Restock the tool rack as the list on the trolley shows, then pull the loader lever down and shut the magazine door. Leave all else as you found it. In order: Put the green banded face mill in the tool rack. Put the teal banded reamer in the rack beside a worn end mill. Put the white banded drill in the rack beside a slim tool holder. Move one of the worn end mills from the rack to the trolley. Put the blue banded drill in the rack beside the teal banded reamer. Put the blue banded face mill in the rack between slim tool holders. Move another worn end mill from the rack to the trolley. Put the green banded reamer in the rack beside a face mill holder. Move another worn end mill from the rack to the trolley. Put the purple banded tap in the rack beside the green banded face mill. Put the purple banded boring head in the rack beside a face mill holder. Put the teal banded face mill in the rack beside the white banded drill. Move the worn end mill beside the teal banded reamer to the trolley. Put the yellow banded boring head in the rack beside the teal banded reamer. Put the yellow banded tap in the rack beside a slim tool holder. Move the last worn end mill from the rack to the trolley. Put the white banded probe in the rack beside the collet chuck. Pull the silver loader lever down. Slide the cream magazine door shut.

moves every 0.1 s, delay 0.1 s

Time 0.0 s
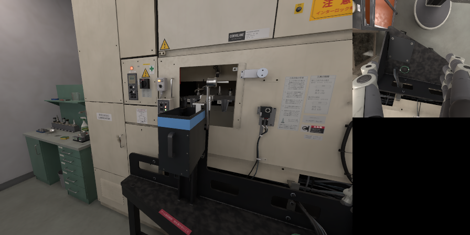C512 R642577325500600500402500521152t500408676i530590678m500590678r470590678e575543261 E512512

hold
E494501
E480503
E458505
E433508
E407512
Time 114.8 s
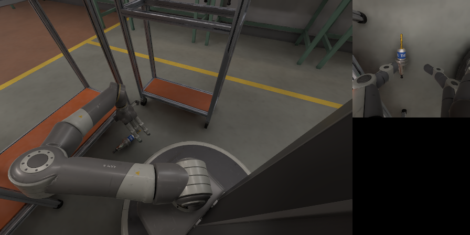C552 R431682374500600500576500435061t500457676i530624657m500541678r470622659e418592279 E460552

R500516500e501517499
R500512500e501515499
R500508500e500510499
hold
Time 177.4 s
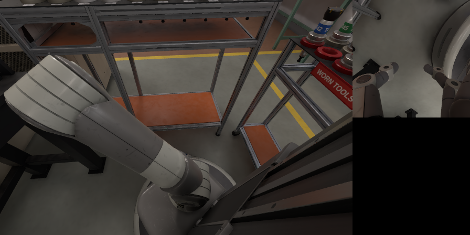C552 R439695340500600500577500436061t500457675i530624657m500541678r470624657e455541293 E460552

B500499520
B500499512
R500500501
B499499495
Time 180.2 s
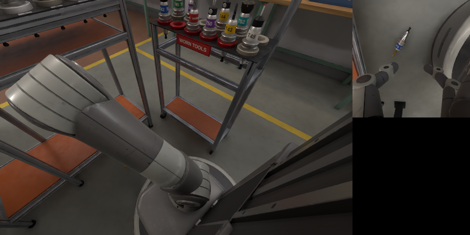C552 R439695341500600500577500436061t500457675i530624657m500541678r470624657e455541293 E460552

hold
hold
hold
B500500500
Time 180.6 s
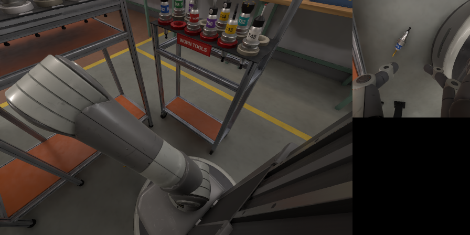C552 R439695341500600500577500436061t500457675i530624657m500541678r470624657e455541293 E460552

Re493504492
Re487507484
Re485509482
Re485510481
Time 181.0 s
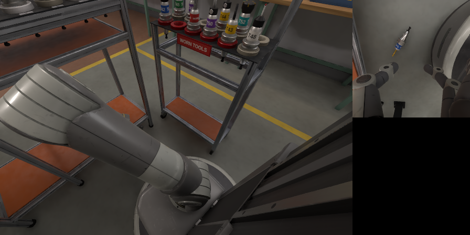C552 R439695341500600500577500436061t500457675i530624657m500541678r470624657e452543289 E460552

Re485512481
Re484513480
Re484515479
Re483517479
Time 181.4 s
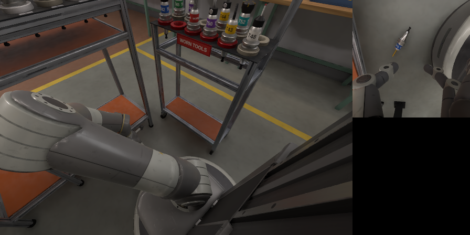C552 R439695341500600500577500436061t500457675i530624657m500541678r470624657e445548281 E460552

Re483519478
Re483521478
Re483523478
Re483525478
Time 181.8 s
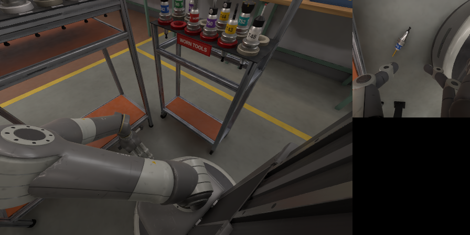C552 R439695341500600500577500436061t500457675i530624657m500541678r470624657e438556271 E460552

Re484527479
Re488521485
hold
hold
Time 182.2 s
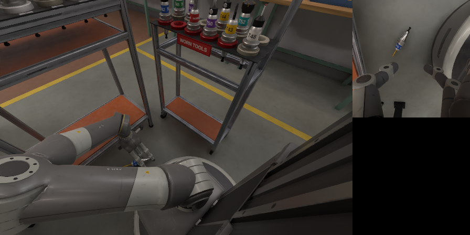C552 R439695341500600500577500436061t500457675i530624657m500541678r470624657e432566262 E460552

hold
R497507501500502500500
R492516503500505500500
R486528505500509500500
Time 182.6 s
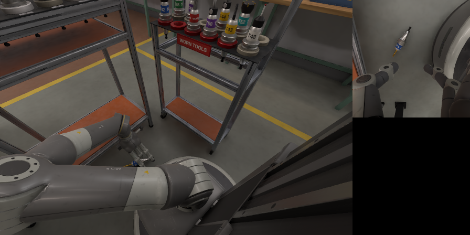C552 R438698341500600500575500434061t500457675i530624657m500541678r470624657e431567263 E460552

R481538507500512500500e481529514
R477547509500514500500e479537517
R474552510500516501500e480540519
R472555510500517501500
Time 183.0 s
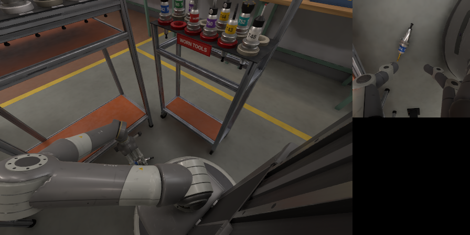C552 R429716344501600500561499421061t500457675i530624657m500541678r470624657e423579269 E460552

R472554509501517501500
R475549509501516501500
R479542508500514501500
R484531506500510501500e494528509
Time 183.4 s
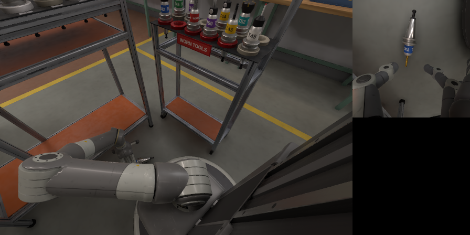C552 R418738348501600500539499408061t500457675i530624657m500541678r470624657e416597278 E460552

R489519504501506501500e497517504
R494509502e499507502
hold
R500499500
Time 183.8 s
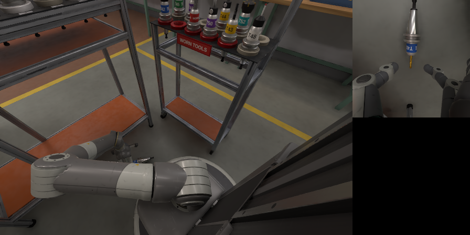C552 R414746350500600500532500405061t500457675i530624657m500541678r470624657e415606281 E460552

hold
hold
R500500500e502490511
Re504481522
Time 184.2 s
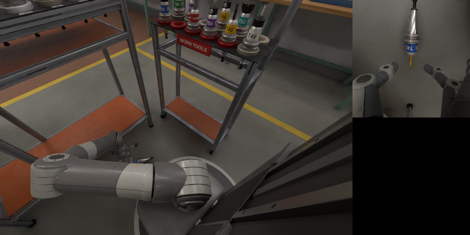C552 R414746350500600500532500405061t500457675i530624657m500541678r470624657e415606281 E460552

Re506478526
Re507480526
Re508481526
Re509482527
